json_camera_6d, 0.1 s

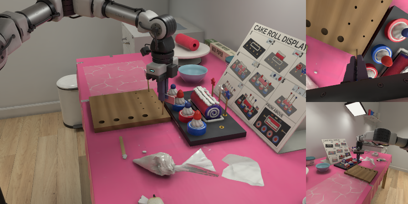R 32 -19 977, 2 89 46, 59 -38 71, 3. Base. Camera 1280, -1 -89 -46
{"arm": {"position": [0.032, -0.019, 0.977], "rotation": [-0.810, -0.255, 0.528, 0.586, -0.382, 0.715], "gripper": 0.003}, "base": [0.000, 0.000, 0.000]}

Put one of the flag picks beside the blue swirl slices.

{"arm": {"position": [0.032, -0.024, 0.974], "rotation": [-0.810, -0.255, 0.528, 0.586, -0.381, 0.715], "gripper": 0.000}, "base": [0.000, 0.000, -0.001]}
